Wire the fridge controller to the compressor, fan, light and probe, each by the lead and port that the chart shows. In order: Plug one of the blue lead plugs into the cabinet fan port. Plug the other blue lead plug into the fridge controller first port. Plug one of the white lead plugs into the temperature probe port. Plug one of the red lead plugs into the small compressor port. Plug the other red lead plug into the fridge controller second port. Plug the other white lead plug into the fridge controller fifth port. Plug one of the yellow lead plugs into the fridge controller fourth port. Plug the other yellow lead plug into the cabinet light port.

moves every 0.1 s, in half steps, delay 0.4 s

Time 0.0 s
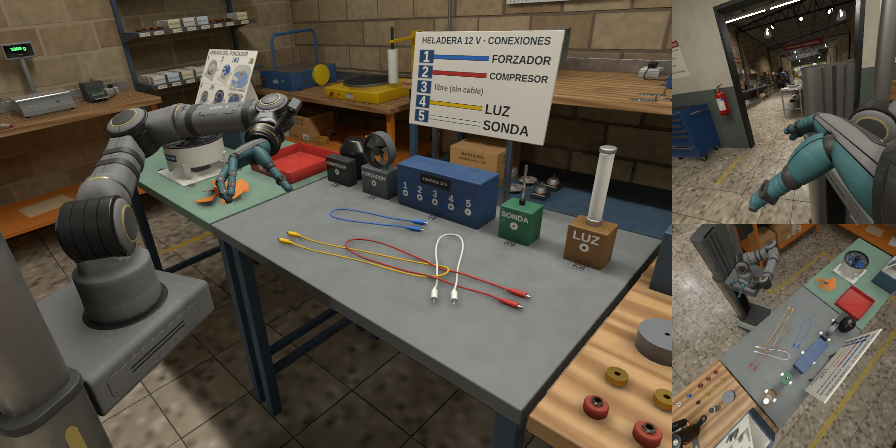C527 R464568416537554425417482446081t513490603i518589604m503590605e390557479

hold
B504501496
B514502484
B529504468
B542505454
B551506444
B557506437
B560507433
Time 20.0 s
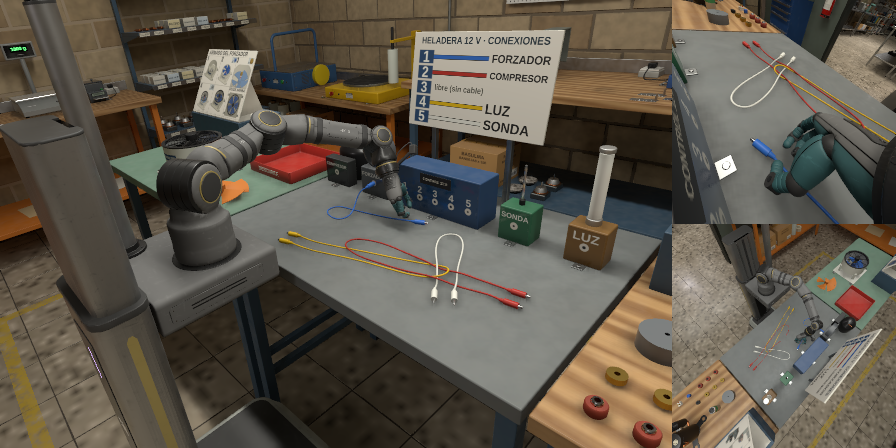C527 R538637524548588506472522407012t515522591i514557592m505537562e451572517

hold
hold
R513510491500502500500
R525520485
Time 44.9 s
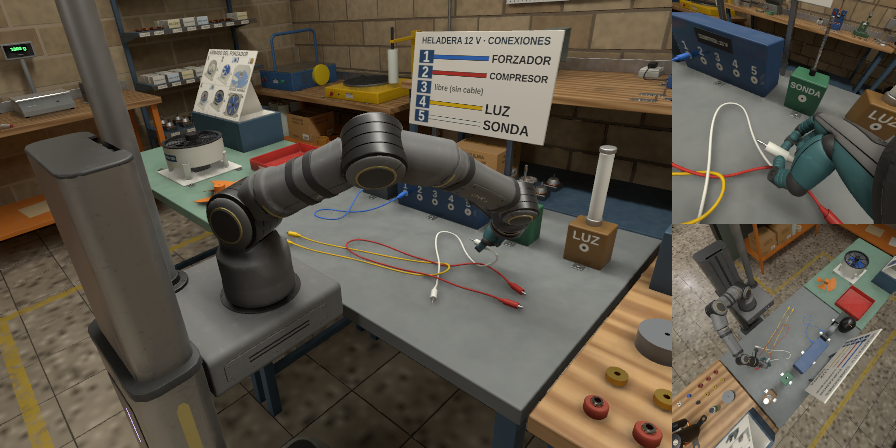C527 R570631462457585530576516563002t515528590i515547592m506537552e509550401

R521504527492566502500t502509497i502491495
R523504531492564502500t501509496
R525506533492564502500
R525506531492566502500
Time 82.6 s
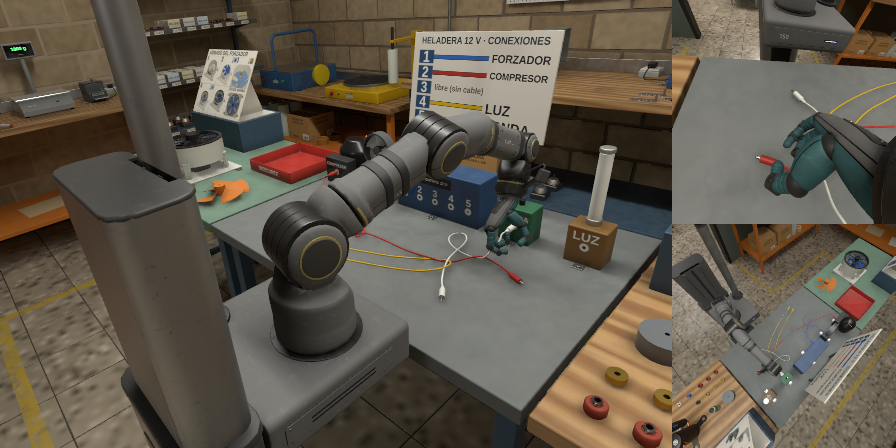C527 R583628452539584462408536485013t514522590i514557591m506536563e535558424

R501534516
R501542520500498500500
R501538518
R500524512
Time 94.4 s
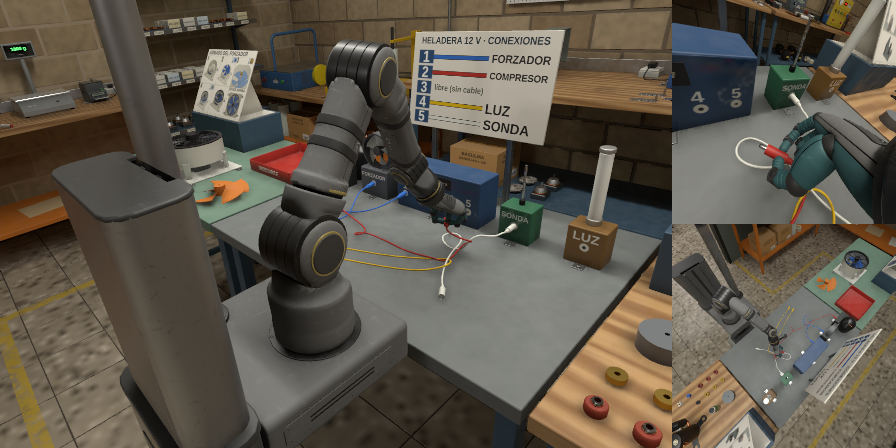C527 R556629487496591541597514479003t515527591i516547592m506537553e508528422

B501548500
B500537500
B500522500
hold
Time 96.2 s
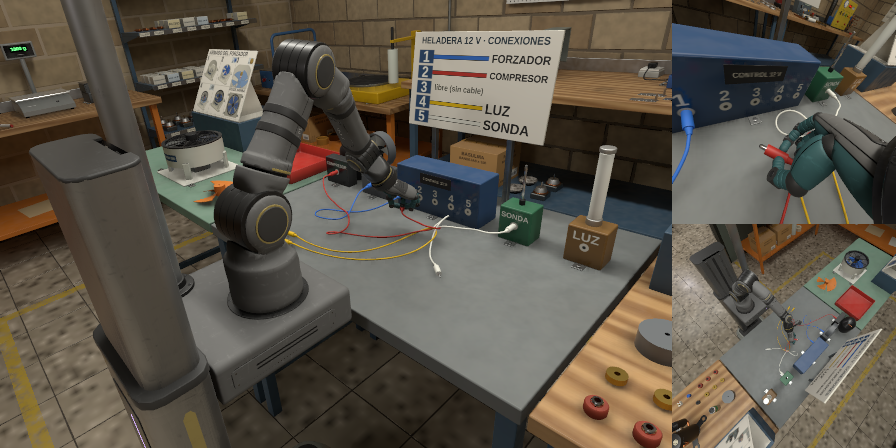C527 R533629513496591541597514479003t515527591i516547592m506537553e485527448

R516516551504552504500t501506498i500493496
R516516549504552504500
R515514544504548504500t501508497i501492495m500500499
R511512536502538504500t501509496i502491494
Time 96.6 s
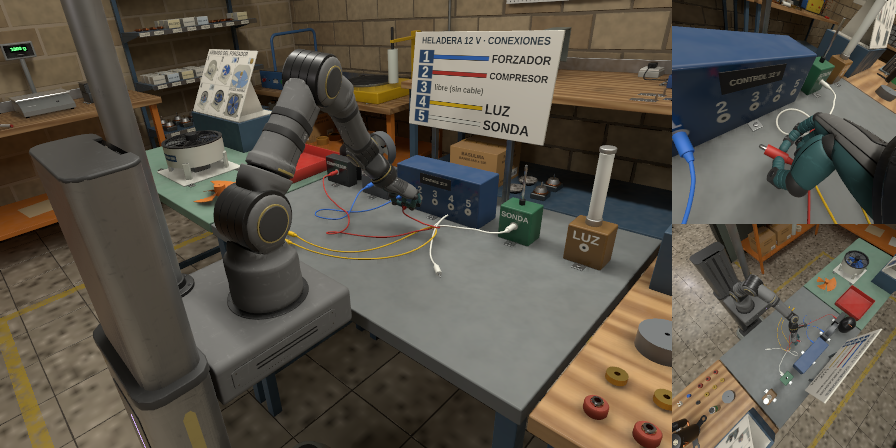C527 R535631520504591542589516456003t515527591i516547592m506537553e488532453

R509508526502528502500i502490494
R506504514502516500500
Rt501508497i501491495
Rt501505498i499494496
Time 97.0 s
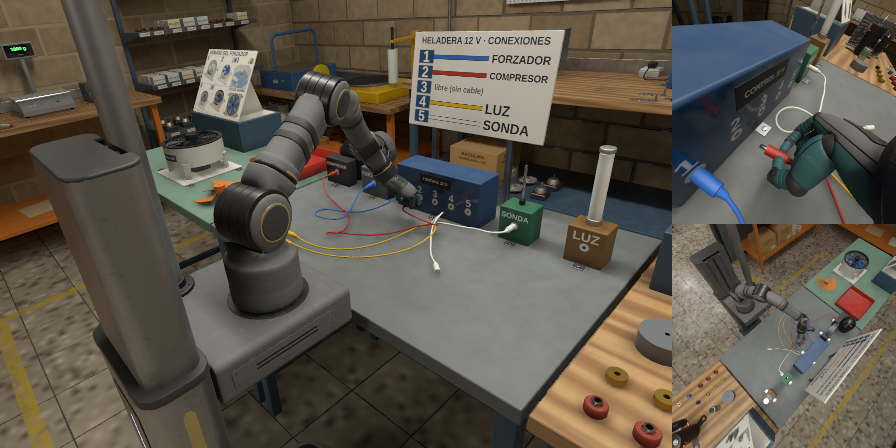C527 R538634529514590541570520431003t515527591i515547592m506537553e491544463

R502498500500500500500t501504499i500495497
Ri501495497
Rm500500501
hold
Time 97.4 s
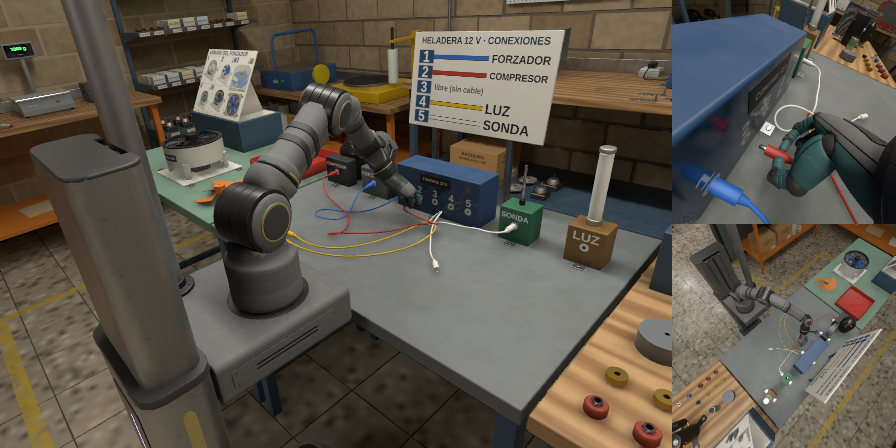C527 R539635532518590540562521425003t515527591i515547592m506537553e491549467

hold
hold
hold
R506500504502500498500
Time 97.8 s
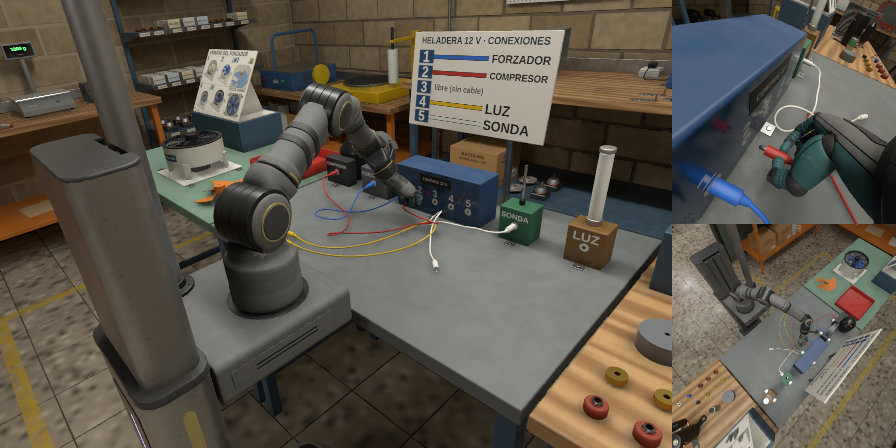C527 R539635532518590539562521425003t515527591i515547592m506537553e491550467

R512500510504500496500
R516498513504500496500
R514498510504500496500
R512498508
R510500506
R508500506
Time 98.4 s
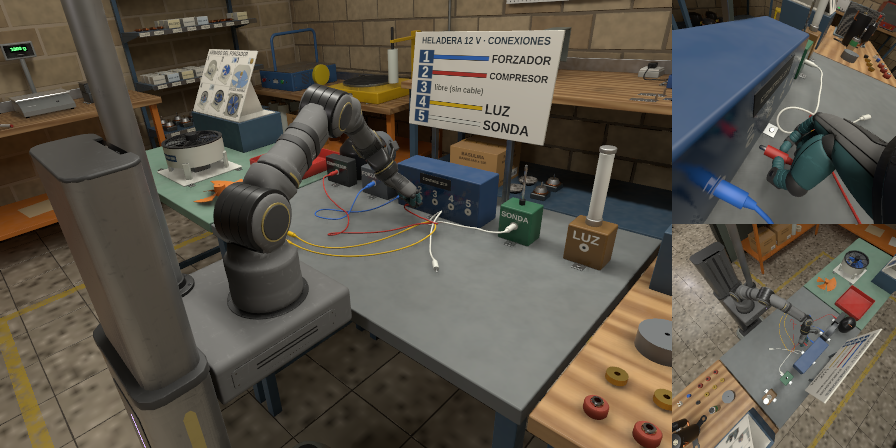C527 R541635533519589541563521425003t515526591i515547592m506537553e491550467

R508498504
hold
R504498502t501505498i501494496
Rt501506498
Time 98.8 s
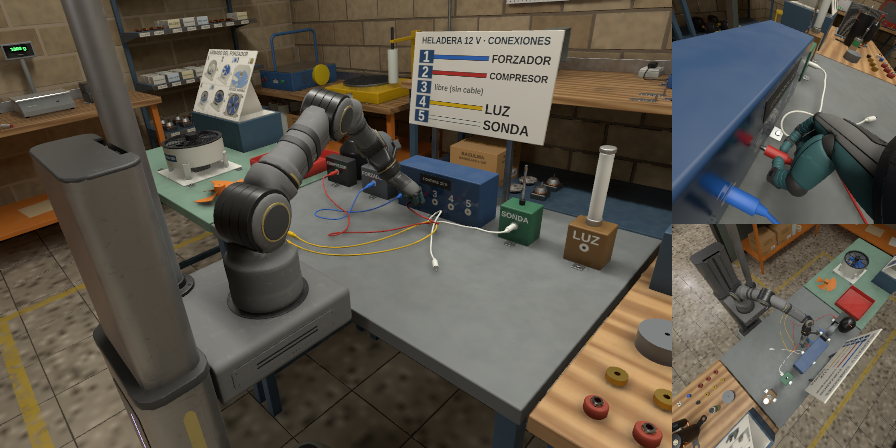C527 R543635535520588542563521425003t515526591i515547592m506537553e492552468

Rt501507497i501493495
Rt502508497i502492495m500500499
Rt502511495i502489493
R504500502500504500500t503518491i504483488m500500501
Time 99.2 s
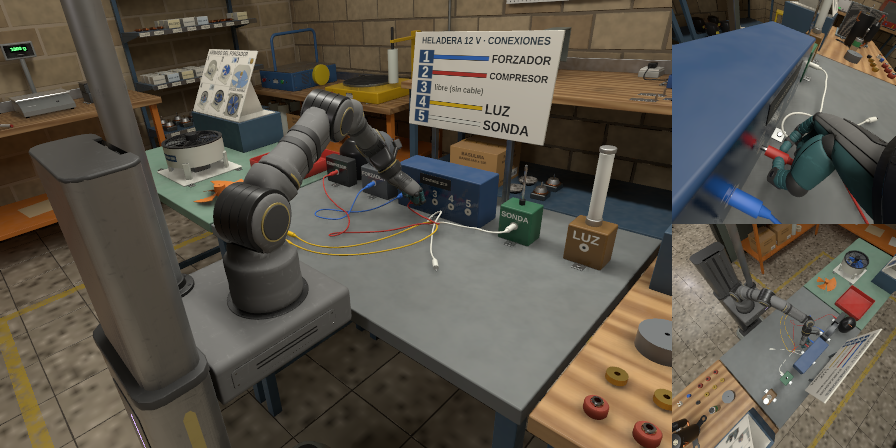C527 R543635535520588542563521425003t515527591i515547592m506537553e492553468

R504500502500506500500t503522487i504480483m500500501
R506500504500510500500i504479483
R508500504500514500500t504523486i505479482m500500499
R510500506500520500500
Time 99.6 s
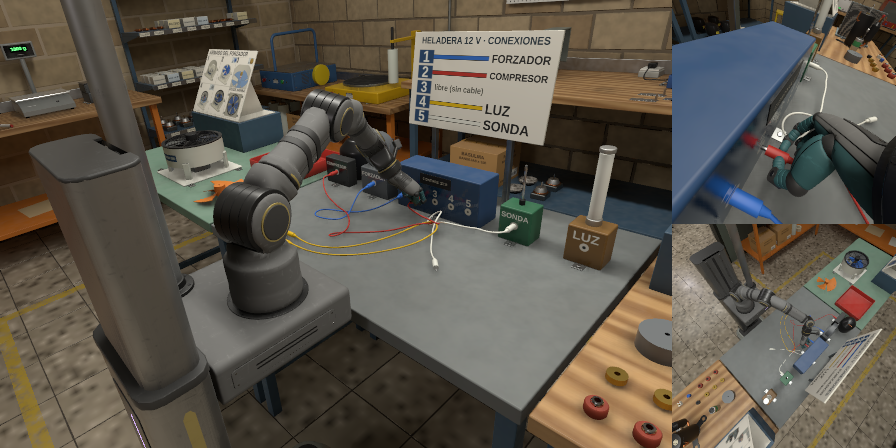C527 R543635535520588542563521425003t515527591i517547592m506537553e492553468

R512500506500524500500
R514500506500526500500
R516500509500524500500
R518502509500520500500
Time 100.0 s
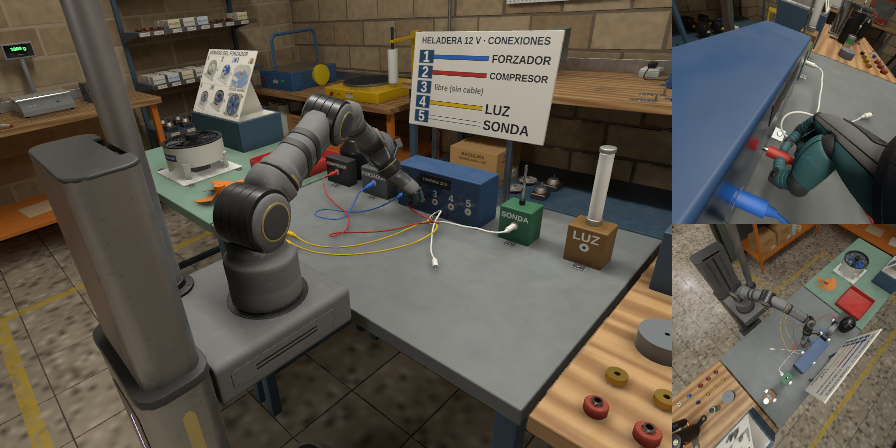C527 R544635536523588540558521421002t514527591i515547592m506537553e492555469

R520502509500514500500
R518502507t506522486i505479483
R512500502500500500500
R508500498502486498500
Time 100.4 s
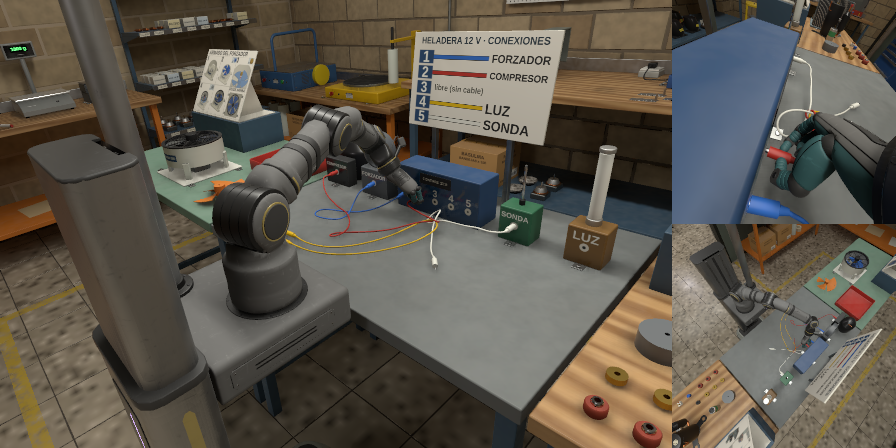C527 R544635537529589536545521413002t511528590i515547592m506537553e491562473

R504500494502470500500
R500500490500462500500
R496500488500464500500
R494498490500476500500
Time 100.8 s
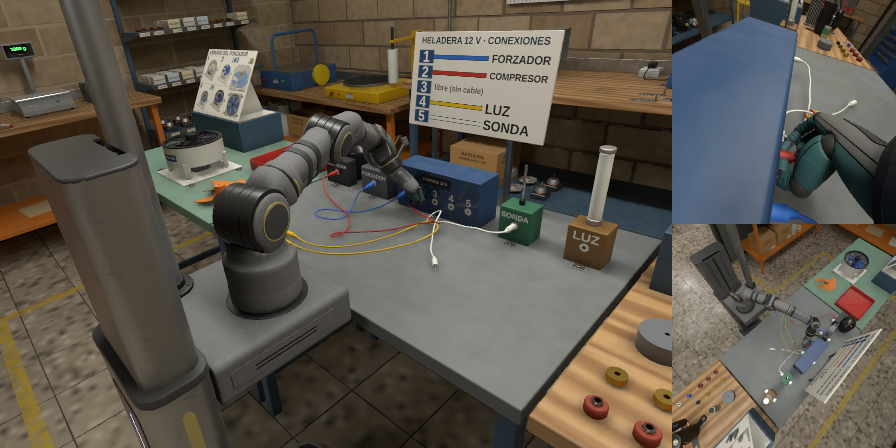C527 R545635538530589535543521412001t509529590i516547592m506537553e491566474

hold
hold
hold
Rt504518490i504484489
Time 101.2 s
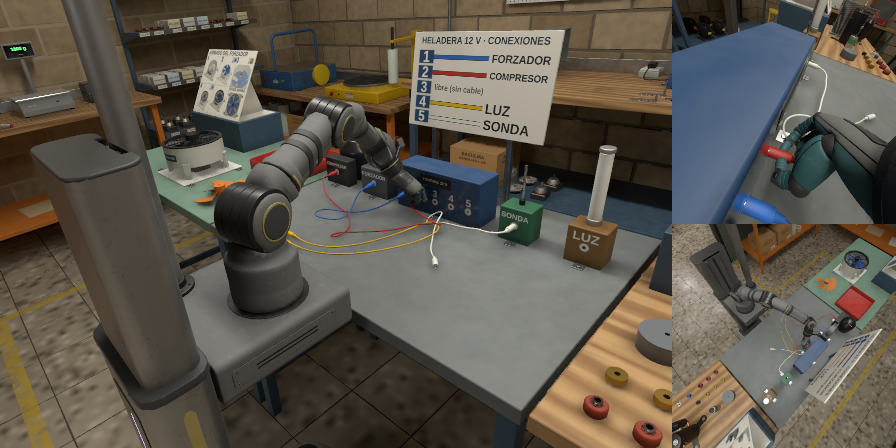C527 R545635537523588541559521422001t512528591i516546592m506537553e492557470

Rt501506497i501494497
R498498496t500499500i500501500
Rt499499500
Rt499498500i500502500
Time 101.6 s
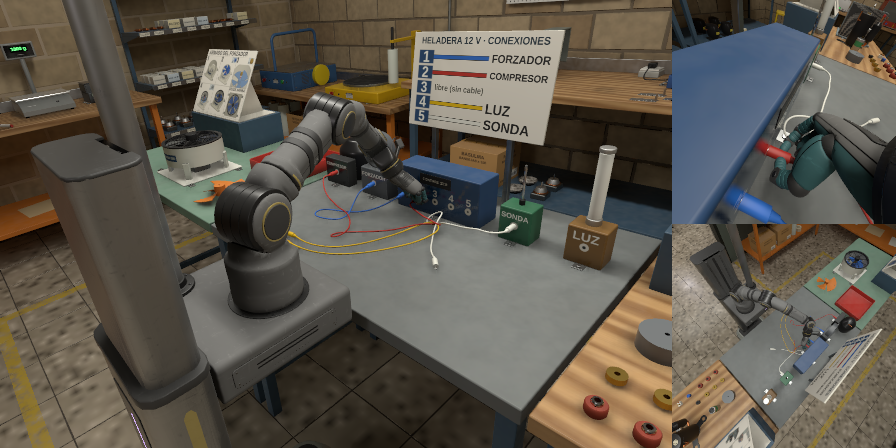C527 R545635537521588542563521425001t513528591i516546592m506537553e492555469

Rt500498499i500502499
Rt500495500i500507499m500500501
Rt501493500i499509499m500499505
Rt501497500i499507500m500499507
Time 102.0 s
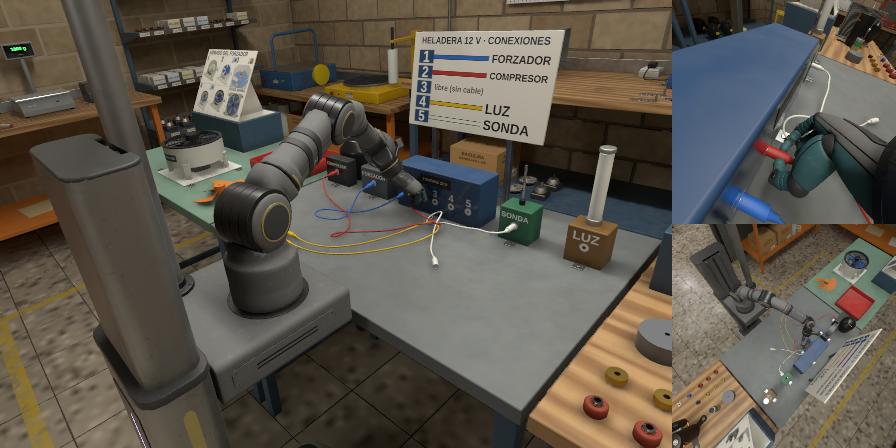C527 R545635536521588542563521425004t513526591i515548592m506537553e492555469

Rt501500499i499503500
R500496498m499500505
R496478490
R491460480500504500500t500501500
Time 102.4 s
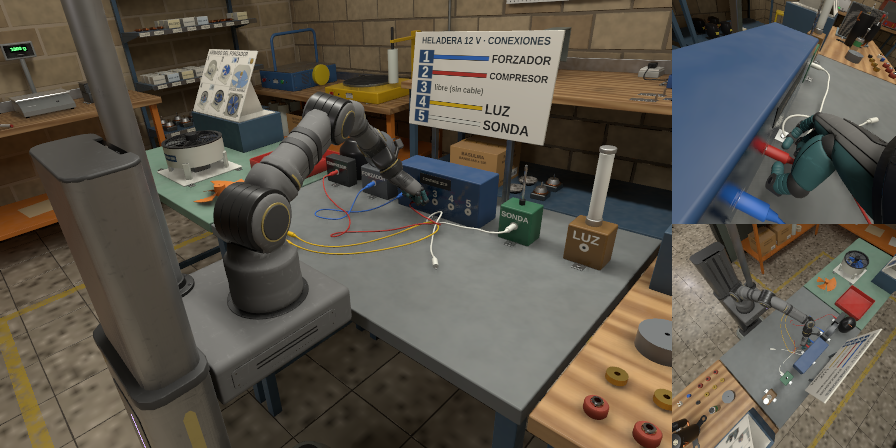C527 R545635536521588542563521425013t513520591i515556591m506537555e492554469

R489462470498522502500
R489478464496542504500
R489494460494556506500m500500501
R491502454494560506500
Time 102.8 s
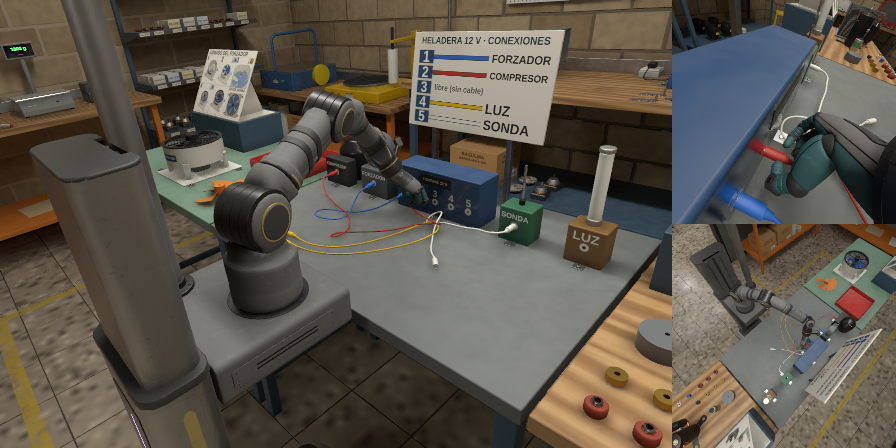C527 R544633536521588542563521425013t514521590i514557592m505536561e492553468

R492504448494560506500
R494504446494560504500e502520510
R498504446494560504500
R500504446494560504500
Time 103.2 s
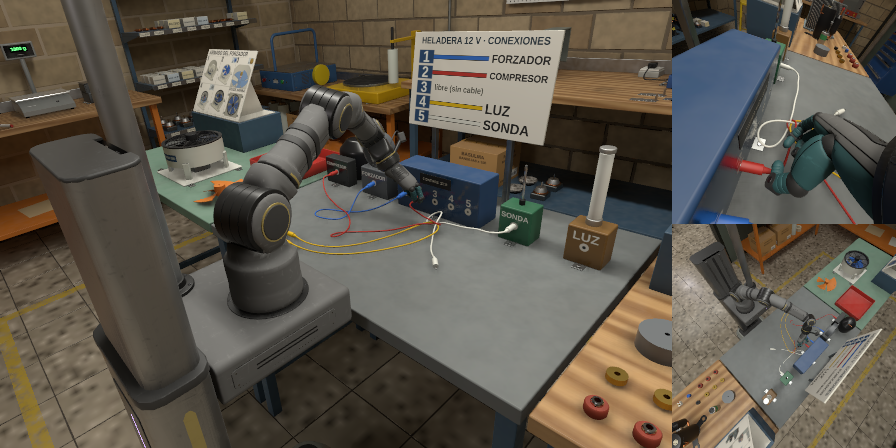C527 R542629528529590533540520411012t514522590i514557592m505536562e491551467

R504502448494560506500
R506500452494560506500
R507500454494560506500
R507500454494560504500
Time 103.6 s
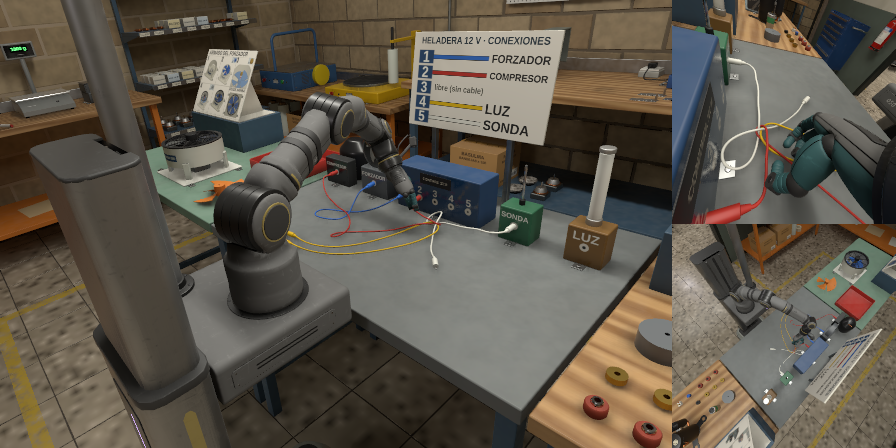C527 R541630519536591519508518402012t514522590i514557592m505536562e492554469

R510500450494560504500
R510500450494560506500e535536481
R512502452494560506500e539540477
R512502452494560506500e539542473
